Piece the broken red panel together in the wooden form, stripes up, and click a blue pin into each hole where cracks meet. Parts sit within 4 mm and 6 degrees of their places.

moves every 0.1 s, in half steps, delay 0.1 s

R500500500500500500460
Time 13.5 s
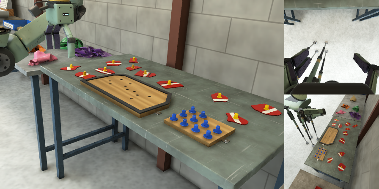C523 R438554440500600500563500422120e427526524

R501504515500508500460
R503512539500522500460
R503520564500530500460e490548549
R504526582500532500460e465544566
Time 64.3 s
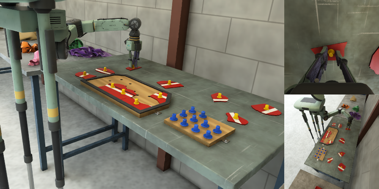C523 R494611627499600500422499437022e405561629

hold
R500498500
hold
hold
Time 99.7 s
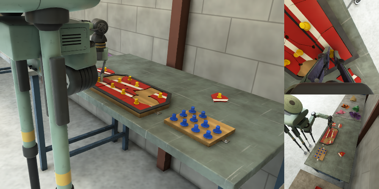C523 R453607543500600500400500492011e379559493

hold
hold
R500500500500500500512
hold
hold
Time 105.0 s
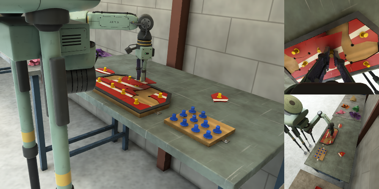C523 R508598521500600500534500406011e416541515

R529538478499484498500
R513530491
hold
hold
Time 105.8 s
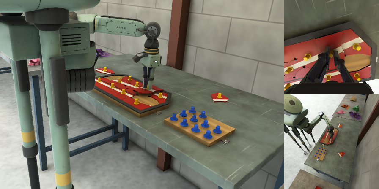C523 R514604517500600500542500409011e423542518

R500506500
R500508500
R500512500
R500510500
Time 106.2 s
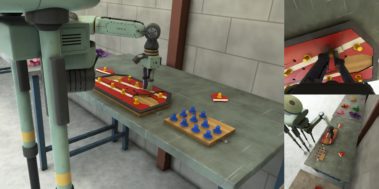C523 R514606517500600500541500409011e423543519

hold
hold
R500500500
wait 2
R500500500500500500512
hold
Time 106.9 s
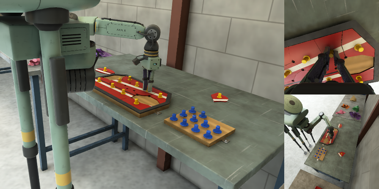C523 R514607517500600500541500409011e423544519

hold
hold
hold
hold
R503486501
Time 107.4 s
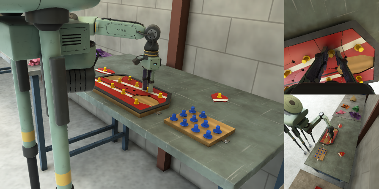C523 R514607517500600500541500409023e423544519

R505462502e508478493
R528452501501502502511
R562462501500506500500
R591480501500508500500
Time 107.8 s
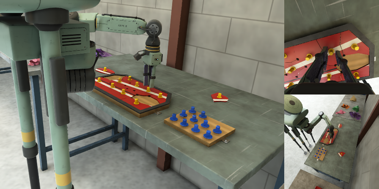C523 R516601517500600500540500409023e426540518

R603494501500508500500e602498513
R610498502500508500500e610498506
R610500502502508499500e607506501
R610500502502510499500e609510496
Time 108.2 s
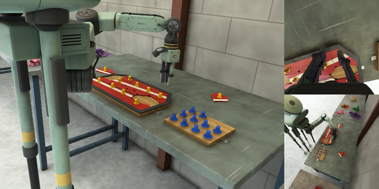C523 R538598517499600499535500406034e448540521

R613502503501510497500e610512488
R611502504501508497500e609516482
R611500504502508499500e608516473
R611500504502508499500e610516463
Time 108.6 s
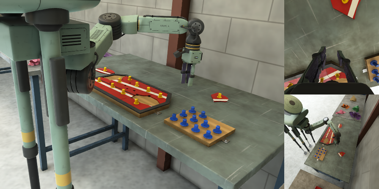C523 R561598518499600499528500404034e472542519

R610502502501508497500e608518455
R610506502501510497500
R604510503502510499500
R586522503502508499500
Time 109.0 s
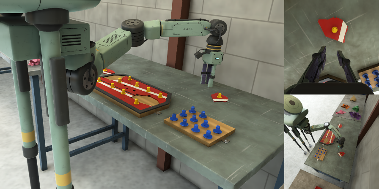C523 R585598518499600499522499402034e496547509

R558536503504508498500
R531536503504506498500
R514518504
hold
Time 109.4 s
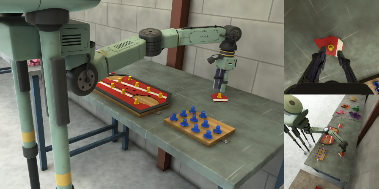C523 R598604519499600500516500401034e511553499

hold
hold
R501522502499502498493
R501540502499502498489
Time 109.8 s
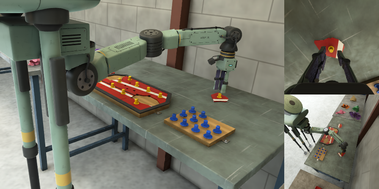C523 R599604519500600500516500401034e511553499

R501540502500500500500
R501524502500500500473e501504502
R500510500500500500500
R500500500
